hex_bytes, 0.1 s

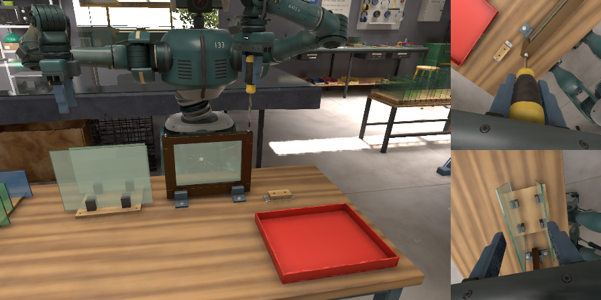R -416 207 743, 0 100 0, -17 0 99, 57. L 73 147 813, 0 100 -2, -62 1 78, 29. Base. Camera 1279, 0 41 91, 100 -1 0

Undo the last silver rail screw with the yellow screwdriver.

8008008008008008007C78057FC802800800800FD3800800800
